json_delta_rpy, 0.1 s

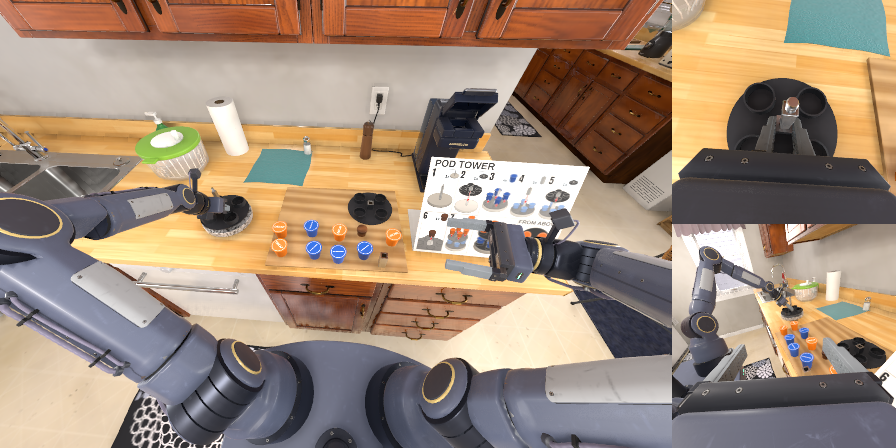R 333 -217 1163, 26 95 -18, 96 -28 -7, 110. L 561 447 972, 61 1 -79, 2 -100 0, 22. Base. Camera 48 6 1548, 63 5 -77, 8 -100 0

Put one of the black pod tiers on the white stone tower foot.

{"left": {"position": {"x": -0.4, "y": 0.0, "z": -4.7}, "grip": 0.14}}
